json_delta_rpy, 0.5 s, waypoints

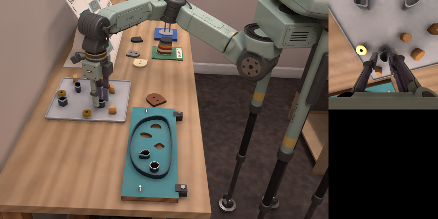R 757 20 39, 0 1 -100, -51 -86 -1, 29. Base. Camera 740 936 687, -17 -78 -60, -98 17 6

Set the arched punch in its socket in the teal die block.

{"arm": {"position": {"x": -0.1, "y": -0.3, "z": -2.4}, "grip": 0.12}, "base": {"forward": -0.2, "left": 0.0, "turn_left": 0.0}}
